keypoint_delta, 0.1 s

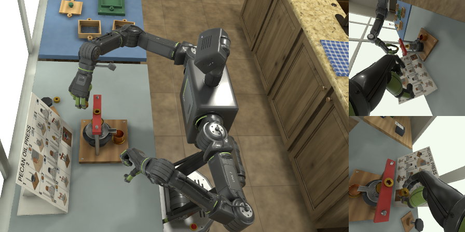R -202 1201 1020, -1 100 0, -26 0 -97, 22, tips 15 27 124, 24 64 125, 6 63 126, -10 43 56, -22 42 51. L -10 1156 689, -62 78 -6, 11 1 -99, 33, tips 15 -14 109, 16 -81 110, 6 -43 74, -10 -40 66, -21 -39 60. Base. Camera 1447, 11 77 63, 99 -15 0

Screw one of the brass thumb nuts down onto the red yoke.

R527482458495500485508500513t500511498i499496499m500493498r500500500l500500500 L500500500501500495499500504t500500500i500500501m500500499r500500500l501500499 B500500500
